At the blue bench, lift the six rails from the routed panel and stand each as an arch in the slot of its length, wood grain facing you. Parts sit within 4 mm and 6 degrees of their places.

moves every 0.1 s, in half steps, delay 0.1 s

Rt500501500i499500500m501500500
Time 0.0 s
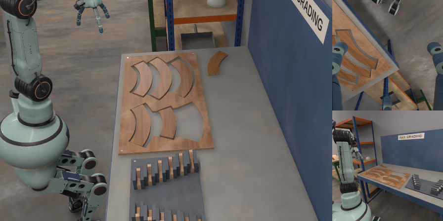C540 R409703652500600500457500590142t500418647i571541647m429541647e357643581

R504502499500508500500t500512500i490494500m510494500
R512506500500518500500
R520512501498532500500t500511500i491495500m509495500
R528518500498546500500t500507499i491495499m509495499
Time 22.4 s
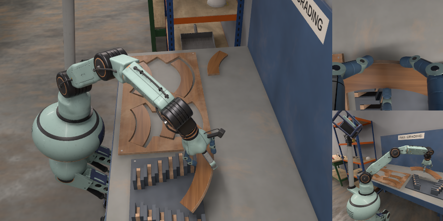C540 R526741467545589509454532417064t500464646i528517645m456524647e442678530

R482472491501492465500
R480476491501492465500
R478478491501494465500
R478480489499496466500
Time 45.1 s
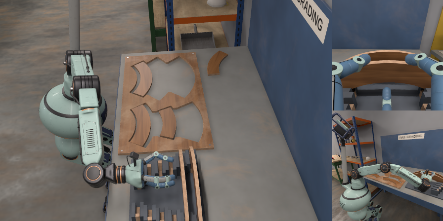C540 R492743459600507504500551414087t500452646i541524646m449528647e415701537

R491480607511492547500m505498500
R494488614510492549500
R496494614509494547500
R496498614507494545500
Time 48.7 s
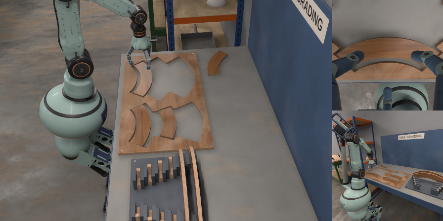C540 R461756643500600500454500411091t500446646i546527646m453527647e395643617

R531564501500498500500
R529560502
R520556499
R510548498
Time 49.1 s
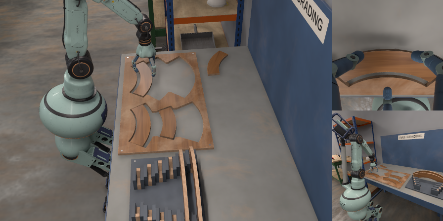C540 R466768644499600500455500411091t500446646i546527646m453527647e409645622

R504536499
R500524500
R504512501
R511504502
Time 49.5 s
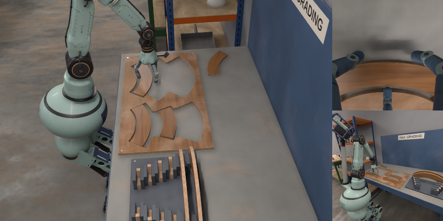C540 R468776644500600500455500411092t500446646i546527646m452527646e414646624

R510500500
R502500500
R494500499
R490504500m502499500
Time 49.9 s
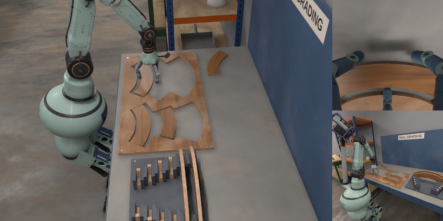C540 R468776644500600500455500411092t500446646i546527646m452527646e415646624

R492508499
R496510501
R498508500
hold
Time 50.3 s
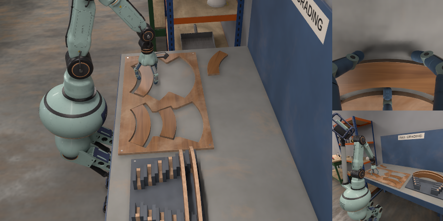C540 R467777644500600500455500411091t500446646i546527646m453527646e415647624

hold
hold
Rt500512500i489494500m511494500
hold
Rt500512500i489494500
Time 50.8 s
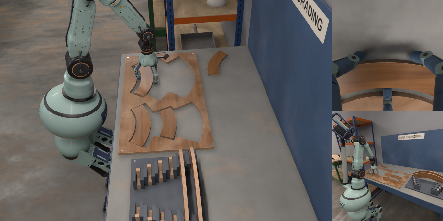C540 R467777644500600500455500411077t500455646i540523646m458524646e415647624

Rt500508500i490494500m499501500
Rt500503500i495498500m507496500
R500500500t500507499i490496498m515491498
Rt500510497i487495496m523487495
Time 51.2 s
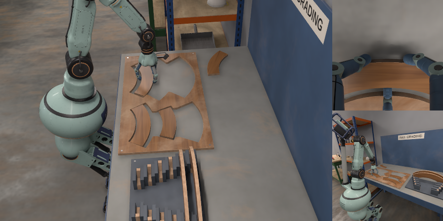C540 R467777644500600500455500411069t500459646i535519646m459524647e415647624

Rt500511497m521487495
Ri487497497
Rt500509498i488500498m518488496
hold
Ri488501498m518487496
hold
R502500500500496500500i488502498
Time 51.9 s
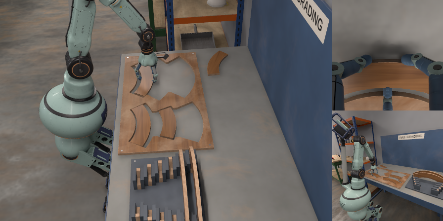C540 R467777644500600500455500410066t500461646i533517645m459524647e415647624

R508496501500494500500
R508488501500494500500i488503498
R504478499
R500464500
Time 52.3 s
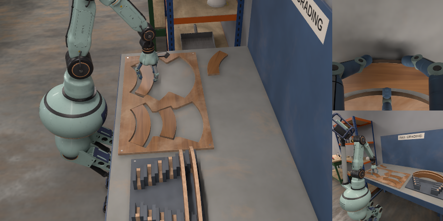C540 R468775644500600500458500409067t500461646i531519645m457523647e414646624

R500452500
R502448489
R506444473502500500500
R512448447502502498500
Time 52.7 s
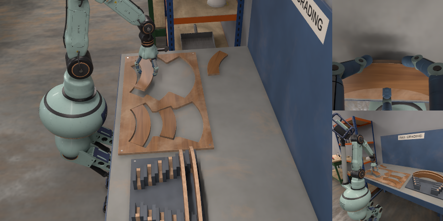C540 R469763641500600501458501409067t500462646i531519645m457523647e405644621

R520458420503502495500t499507498i491502498
R523468405503502493500
R524470397505502491500
R522470397504504489500t499506499
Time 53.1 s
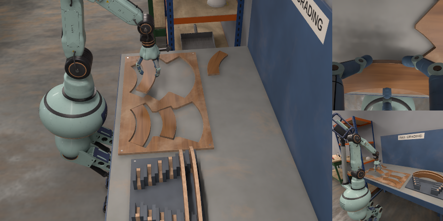C540 R474755621505600505457507410067t500462645i531519645m457523647e398643621

R522472395502504488500
R522476395502504488500
R522478393502504488500
R520480396502502486500
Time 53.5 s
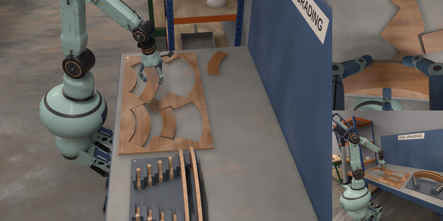C540 R479750598515598508455514412067t500461646i531519645m457523647e400643623

R518480394501502484500
R515480392503504483500
R515480392503504481500
R515480392501502480500
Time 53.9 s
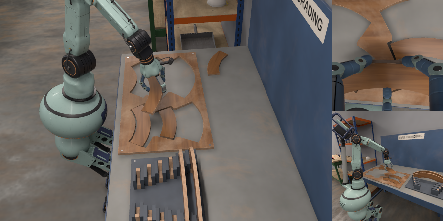C540 R483745575529595512456524413067t500462646i531519645m457523647e408645620

R512482395501502480500
R511484393502502477500
R511484393502502475500
R510484395500502474500
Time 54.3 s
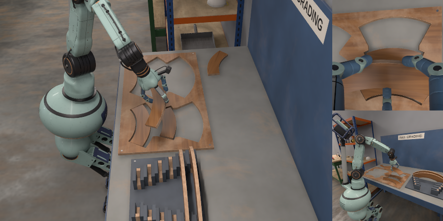C540 R486741551544589514460533415067t500462646i531519645m457523647e415647609

R509484391500502472500
R507484392499500470500
R507486392501500469500
R506490394501502467500
